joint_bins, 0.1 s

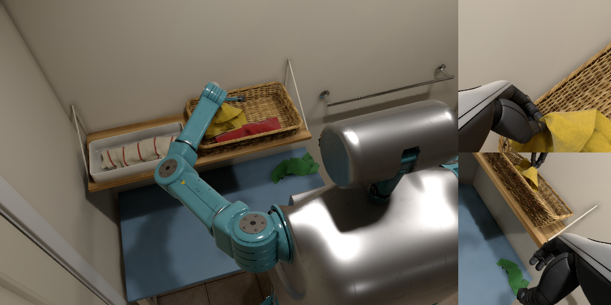R joints 36 48 -52 133 32 -81 47, 380 -159 428, 0 0 -100, 95 33 0, 44, tips 15 17 124, 21 76 125, 4 77 125. L joints 69 30 -64 76 41 -61 47, 649 174 504, 17 -11 -98, -98 0 -17, 0, tips 16 -42 123, 21 -57 125, 5 -55 124. Torso joints 603. Base. Camera -244 346 1386, 60 -14 -79, -27 -96 -3

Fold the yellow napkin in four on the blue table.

128 128 128 128 128 128 128 117 128 128 128 128 128 128 128 128 128 129 131 131 134 132 123 129 0 128 128 128 128 128 128 128 128 128 128 128 128 128
